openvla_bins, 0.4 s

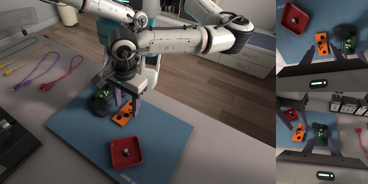R -112 -37 625, -43 90 12, -82 -44 37, 53. L -40 56 566, -1 65 76, -82 -44 37, 65. Base. Camera 1246, 1 -65 -76

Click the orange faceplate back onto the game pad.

128 132 133 128 128 128 129 128 131 133 128 128 128 129 128 128 128
